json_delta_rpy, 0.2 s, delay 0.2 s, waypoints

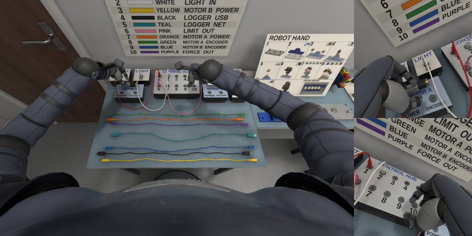R 575 -58 134, 5 22 -97, 100 -7 3, 11, tips 15 29 124, 16 65 126, 6 44 74, -10 40 66, -21 39 60. L 585 243 134, 4 -24 -97, -100 -7 -3, 10, tips 15 -29 124, 15 -64 126, 6 -43 74, -10 -40 66, -21 -39 60. Base. Head 0 63. Camera 113 0 667, 45 0 -89, 0 -100 0

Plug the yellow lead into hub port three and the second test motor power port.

{"right": {"position": {"x": -78.2, "y": -62.6, "z": -9.7}, "rotation": {"roll": -14.1, "pitch": 1.1, "yaw": 0.7}, "thumb": {"thumb_x": -0.8, "thumb_y": -0.1, "thumb_z": 0.2}, "index": {"index_x": 0.7, "index_y": -0.2, "index_z": -0.8}, "middle": {"middle_x": 0.2, "middle_y": -0.4, "middle_z": -0.3}, "ring": {"ring_x": -0.1, "ring_y": 0.8, "ring_z": -0.6}, "little": {"little_x": 0.8, "little_y": 0.2, "little_z": -0.6}}, "left": {"position": {"x": -80.3, "y": 15.7, "z": -9.7}, "rotation": {"roll": 14.4, "pitch": 0.7, "yaw": -0.7}, "thumb": {"thumb_x": -0.6, "thumb_y": 0.6, "thumb_z": 0.1}, "index": {"index_x": -0.1, "index_y": -1.2, "index_z": -0.2}, "middle": {"middle_x": -0.1, "middle_y": -0.2, "middle_z": -1.2}, "ring": {"ring_x": -0.1, "ring_y": 0.0, "ring_z": -0.2}, "little": {"little_x": -0.4, "little_y": -0.4, "little_z": -0.7}}, "base": {"forward": 0.0, "left": 0.0, "turn_left": -0.1}}
